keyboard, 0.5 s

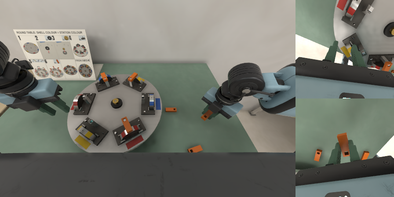R 270 400 203, 1 100 0, 61 -1 -79, 21. L -313 305 170, 0 100 1, 97 0 26, 36. Base. Head 0 54. Camera 1314, 0 81 59, 100 0 0

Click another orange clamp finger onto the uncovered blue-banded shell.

R> a105 r35 w28 e15 x21
